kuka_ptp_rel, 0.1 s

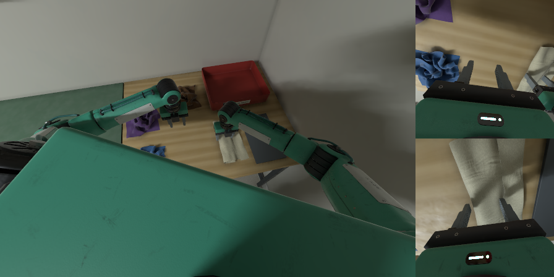R joints 50 6 -83 74 51 -81 39, 527 64 31, 0 0 -100, 50 -87 0, 66. L joints 25 48 -44 113 51 -95 75, 473 287 130, -1 1 -100, 49 -87 -1, 50. Torso joints 787. Base. Head 18 62. Camera 117 22 778, 44 14 -88, 31 -95 0

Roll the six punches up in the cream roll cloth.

R: PTP_REL {A1 -0.28, A2 -0.18, A3 -0.10, A4 -0.60, A5 -0.21, A6 0.46, A7 -0.22}
